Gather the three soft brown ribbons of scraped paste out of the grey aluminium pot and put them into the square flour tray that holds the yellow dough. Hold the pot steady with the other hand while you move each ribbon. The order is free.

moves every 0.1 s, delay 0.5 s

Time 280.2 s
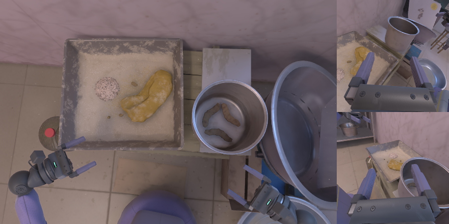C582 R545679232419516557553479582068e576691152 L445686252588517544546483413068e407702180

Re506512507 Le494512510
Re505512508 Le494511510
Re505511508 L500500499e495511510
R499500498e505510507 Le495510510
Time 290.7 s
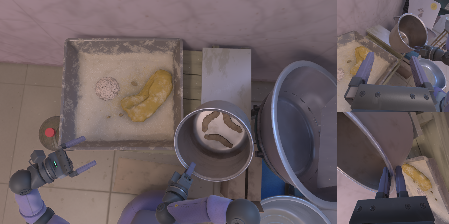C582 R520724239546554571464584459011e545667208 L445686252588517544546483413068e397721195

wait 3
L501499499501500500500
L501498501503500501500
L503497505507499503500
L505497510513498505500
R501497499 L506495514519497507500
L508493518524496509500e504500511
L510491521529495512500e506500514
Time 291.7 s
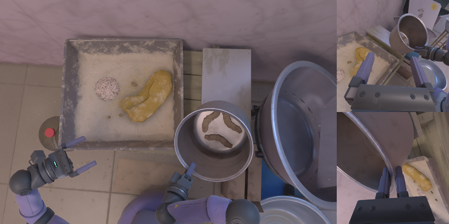C582 R520723239546554571465584459011e545667208 L445686252588516544546484413068e397721195

R500498499 L512488523535494516500e506498515
L514485523540493519500
L516481522545492522500
L520476519550491526500e508494518
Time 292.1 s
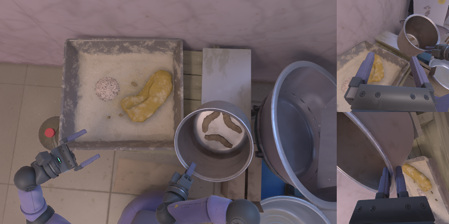C582 R520723239546554570464584458011e545667208 L448685258585513550549509414068e397720197

L523472515555489530500e508491518
L526469509559488533500e509490519
L530464505564485535500e513490522
L532459504568481534500e518490526
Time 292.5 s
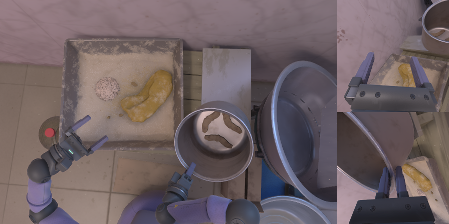C582 R520723239546554570465584459011e545667208 L453680269578502562547564439068e399719203

L537455498570479533500e523487529
L546456487572477534500e526483529
L557460472576477535500e526478526
L565470458580478535500
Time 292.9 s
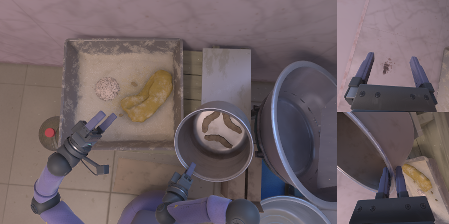C582 R520723238546554570465584459011e545667208 L464667275571480567509598519068e402715211

L569484448583480534500
L571501443585483533500
L567519445586486532500
L559535452586490531500
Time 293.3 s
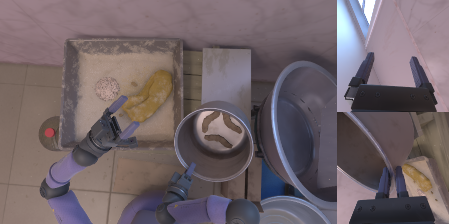C582 R520723239546554570465584459011e545667208 L482649273570449550454520586068e412709222

L547548464583495531500
L534555479579499531500
L521556495573502531500
L508552508566504531500e516470492
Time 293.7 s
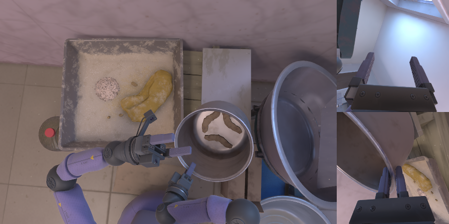C582 R520723239546554570465584459011e545667208 L515646248591459499459409503068e425690231

L497543518557505530500e514472490
L489532523548505528500e512477490
L485523524540504525500e509482491
L485515522531503521500e508486493
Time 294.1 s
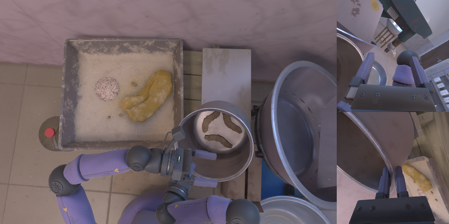C582 R520723239546554571465584459011e545667208 L530666238598510484491448415068e431678231

L487508517523502517500
L491503511515501511500
L495501505507501505500
hold
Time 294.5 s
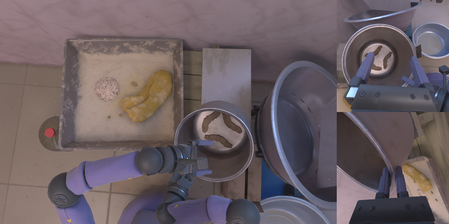C582 R520723239546554571465584459011e545667208 L529684247583556506489525404068e436666226

hold
hold
hold
hold
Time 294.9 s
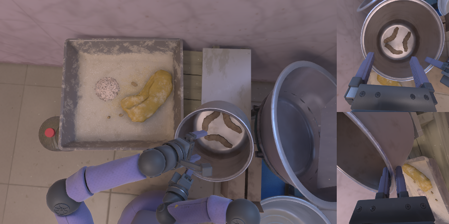C582 R520723239546554571465584459011e544667208 L524687255569568523478550416068e438660223

L500499497
hold
L500499498
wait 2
L504506493500502503474
L509514487501505507500
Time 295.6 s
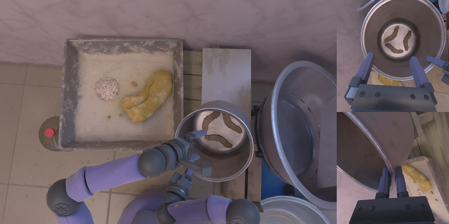C582 R520723239546554571465584459011e544667208 L523687254569568523478551417068e438660223

L513521482501509510500
L516528481501510512500
L518537488501509511500
L519544497501508509500
L517546506501505505500e529520511
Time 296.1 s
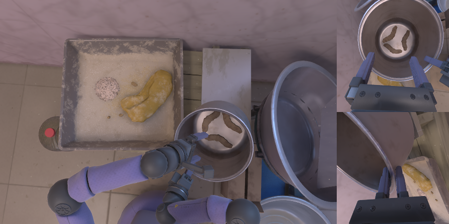C582 R520723239546554571465584459011e544667208 L525690253567571521474550417059e439660223

L515546513501502502500e526524511
L514545515
L514543515
L513541514
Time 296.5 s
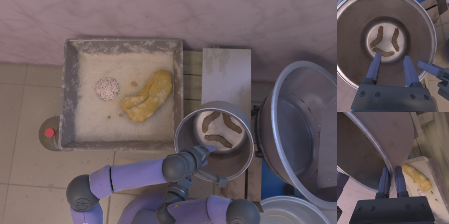C582 R520723238546554570464584459011e544667208 L532704247557581514455545423042e449662225

L512539513
L509531511
L506522507
L503510503
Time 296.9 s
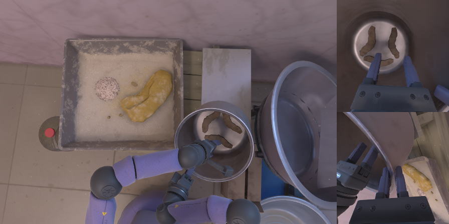C582 R520723238546554570464584459011e544667208 L540725253554583513450544425042e460671229

L500502501
hold
hold
L502504502500500500512
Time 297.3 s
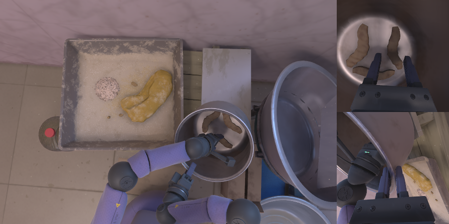C582 R520723238546554570464584459011e544667208 L545741258555583513450544425042e468684232

L505510506
L506513506
L505511505500500499460
L503506503500500499460
L500502500500500500460
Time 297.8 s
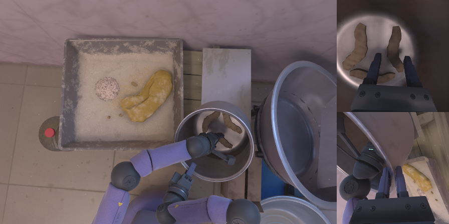C582 R520723238546554570465584459011e545667208 L546742259555583513451544425042e470687232

L499501499500500501460
L499501498500500501473
hold
hold
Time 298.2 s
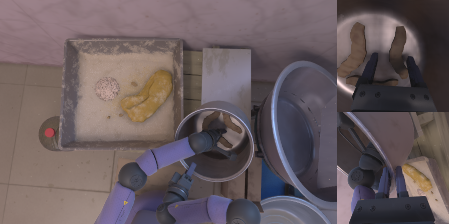C582 R520723238546554570464584459011e544667208 L549748262555583512451544425054e474694231

L498500498500500500497
hold
L499500499500500500506
hold
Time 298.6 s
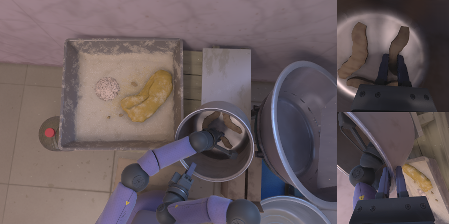C582 R520723238546554570465584459011e544667208 L549748263555583513451544425012e475695230

hold
hold
R499499499500500500500 L498499498
hold
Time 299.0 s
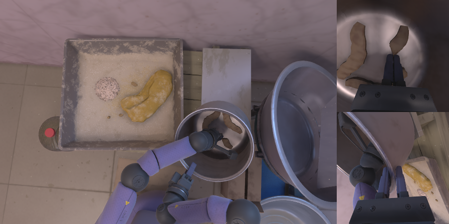C582 R520723239546554571465584459011e544667208 L549748263555583512450544425001e475695230

hold
hold
hold
L495489495
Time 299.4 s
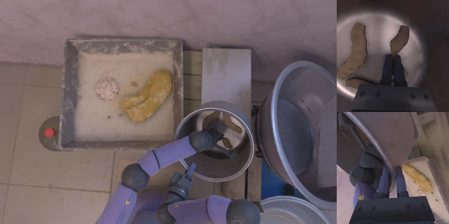C582 R520723239546554570465584459011e544667208 L549748263555583512450544425004e475695230

L492478491
L489471488
L488468487
L489472488
L492479491
L495488494
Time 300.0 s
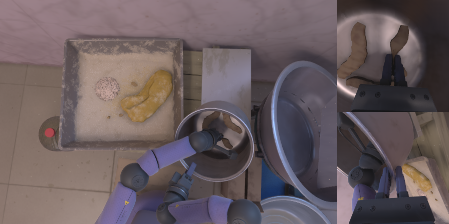C582 R520723239546555570464583458011e545667208 L549747262555583512450544425004e474693231

L498496497
hold
hold
hold
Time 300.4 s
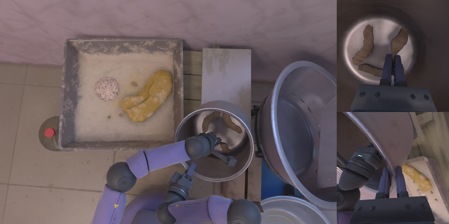C582 R520723239546555570464583458011e545667208 L544734258555583512451544425004e467682232

hold
hold
L498499499
hold
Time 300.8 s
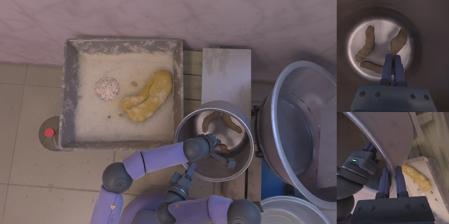C582 R520723239546555570464583458011e545667208 L543731257555583512450544425004e465680231

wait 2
L495488494
L491475489
L488466485
L485460483
L484457482
L484456482500500500500e483477489
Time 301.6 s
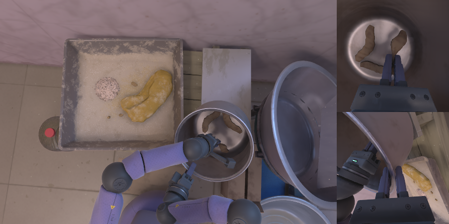C582 R520723239546555570464583458011e545667208 L543731257555583512450544425004e465680231

L481458483500499500500
L475462485500498500500
L463476494498495500500
L453493503497493500500
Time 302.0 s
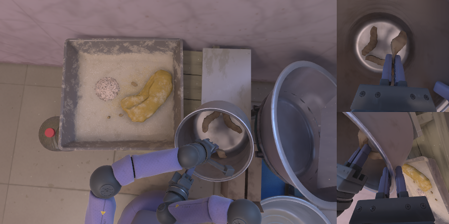C582 R520723239545555570464583458011e545667208 L538718251555583512451544425004e458671229

L449505509496492500500
L449512513495491500500e460512497
L450516514495490500500e462516496
L451517514496490500500e464523497
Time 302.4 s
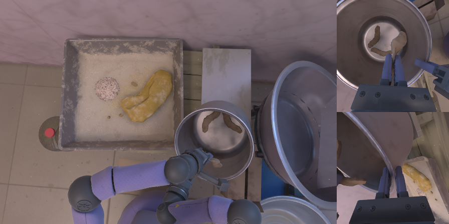C582 R520723239545555570464583458011e545667208 L529700245555583514452544424004e449660224

L453522516495488500500e468526497
L458527518494486501500
L469531519493485501500
L480535520493484500500
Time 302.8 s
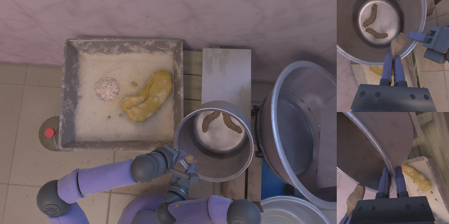C582 R520723239546555570464583458011e545667208 L508700248554583515462540417004e430662222

L490538520493483500500
L498539519493483500500
L502539519493483500500
L504540519493483500500e522510518
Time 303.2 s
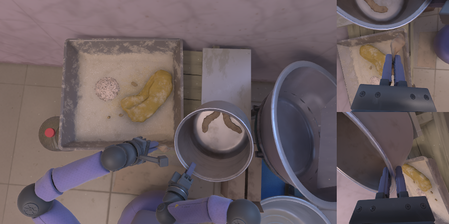C582 R520723239546555570464583458011e545667208 L488710256551584518478534408004e415672219

L504542518493483500500
L504544517494484500500
L503545514495487500500
L502544509497491500500
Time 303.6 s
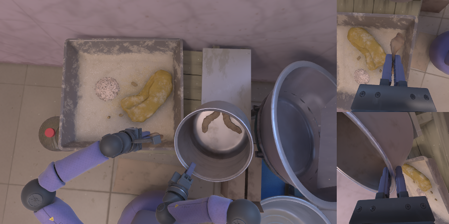C582 R520723239546555570464583458011e545667208 L483726265547586521501523403004e415678222

L502544504499495500500
L501543501500497500500
L500537499
L500530498
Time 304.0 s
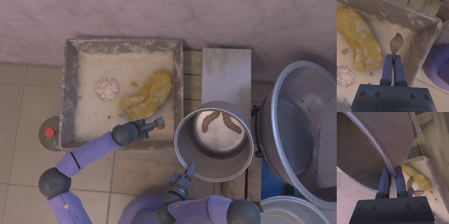C582 R520723238546555570464583458011e545667208 L485745274541588522526512404004e424683229

L500523498
L500517498
L500509498
hold
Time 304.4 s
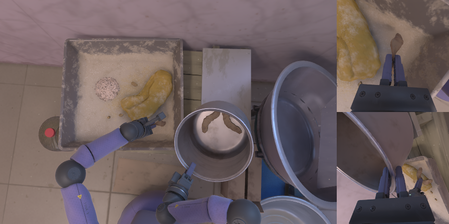C582 R520723238545555570464583458011e545667208 L485765277539589523535508407004e430694233

hold
hold
hold
hold
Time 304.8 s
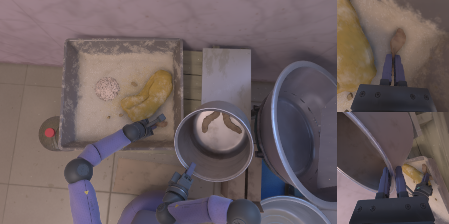C582 R520723238545555570464583458011e545667208 L485776277539589523535508407004e433701234

L502498498
hold
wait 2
L501499498500500500526
hold
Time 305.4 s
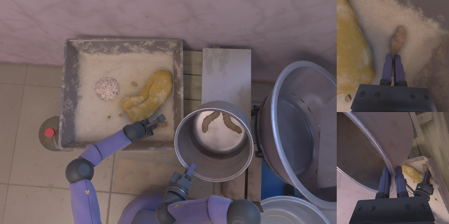C582 R520723239545555570464583458011e545667208 L485777277539589523535509407004e433702234

hold
hold
hold
hold
hold
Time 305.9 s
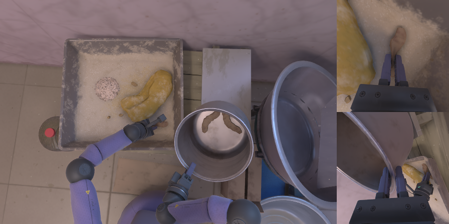C582 R520723239545555570464583458011e545667208 L486777277539589523535508407014e433702234

hold
L500486498
L500472498
L500459498501499500500
L500451498502498499536
L500447495502497498500
L500446491502496498500
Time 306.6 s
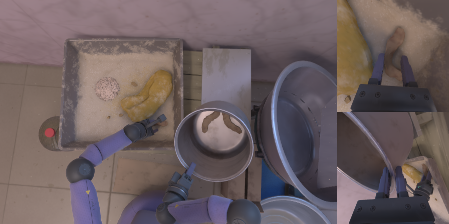C582 R520723239546555570464583458011e545667208 L486776277539589523535508407030e433702234

L500447486503495498500
L500448482503495498500
L499449481503495498500
L500449480503495498500e487485486
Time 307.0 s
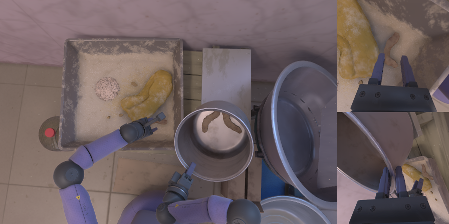C582 R520723239546555570464583458011e545667208 L486757277540588526537510408033e429691233

L506449480503495498500
L513451481503495498500
L525457482503495498500e514485501
L536464484503496498500e526484506
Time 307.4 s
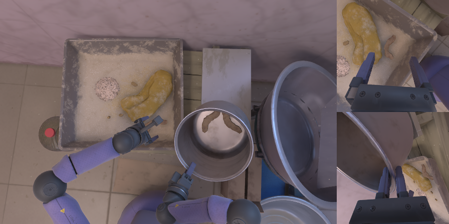C582 R520723239545555570464583458011e545667208 L485734271541585533544513411066e421679227

L545474487502497498500e538481508
L550481489502497498500
L551485490502497498500
L551489492502498498500
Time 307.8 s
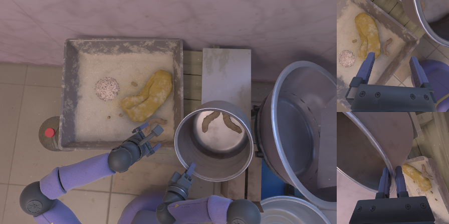C582 R520723239546555570464583458011e545667208 L489713263541582540551516416066e418671220

L548503499502498498500
L541519508502497498500
L528533516
L518542520501499499500e524522511
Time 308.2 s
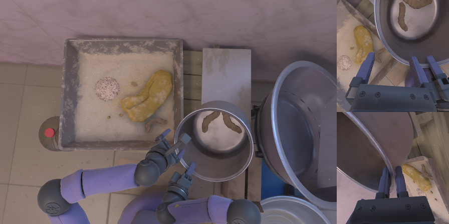C582 R520723239545555570464583458011e545667208 L509702258540580545556517419066e432662223

L512544521e522525511
L511543520501500499500e519532513
L510542520e517534511
L510540519
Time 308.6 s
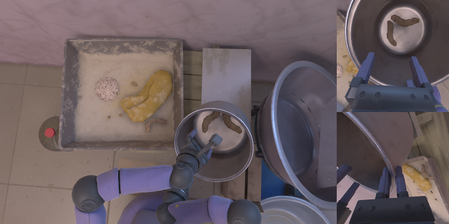C582 R520723238545555570464583458011e545667208 L529708260540578549560518422066e456664226

L507532514
L504523510
L501512505
hold
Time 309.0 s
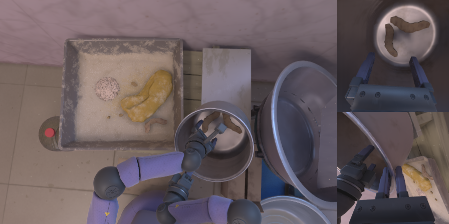C582 R520723238545555570464583458011e545667208 L534725268540577549561518423066e462672229

hold
hold
hold
L498500499
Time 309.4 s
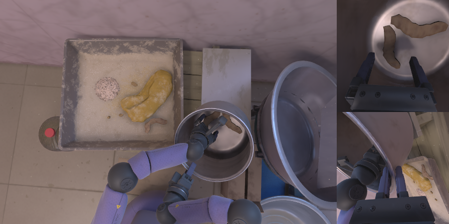C582 R520723238545555570464583458011e545667208 L538738274540577549561518422066e468683231

L497500499
L498500499
hold
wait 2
L501506501
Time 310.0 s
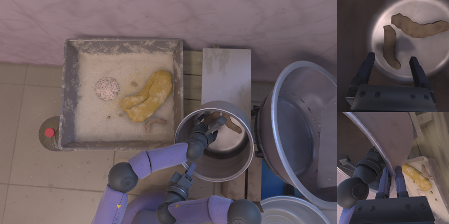C582 R520723238545555570464583458011e545667208 L538738275540577549561518423066e469683231

L504513503
L505514503
L505512502
L502507501
hold
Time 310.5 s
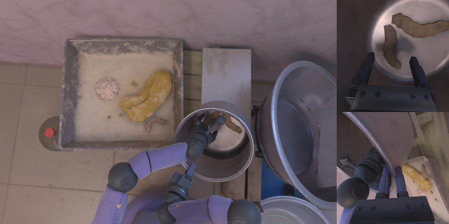C582 R520723238545555570464583458011e545667208 L538739275540577550561518423066e468684231

hold
L499499498501499500475
hold
L498499498500500500500
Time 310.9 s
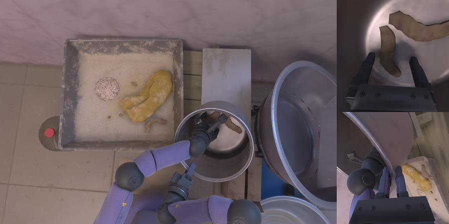C582 R520723238545555570464583458011e545667208 L540745277540577549560518422066e472689231

hold
L499499498500500500465
L499500499
hold
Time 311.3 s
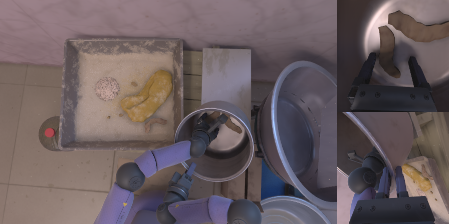C582 R520723238545555570464583458011e545667208 L540745277540577550561519423055e473690231

hold
hold
L496490494
L493479489
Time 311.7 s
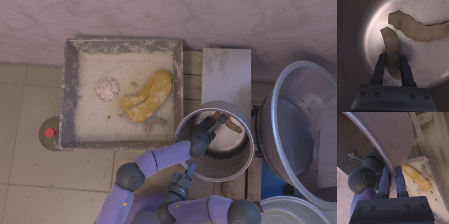C582 R520723238545555570464583458011e545667208 L540745277540577550561519423020e473690231

L491472485
L491469484
L492473486
L494480489
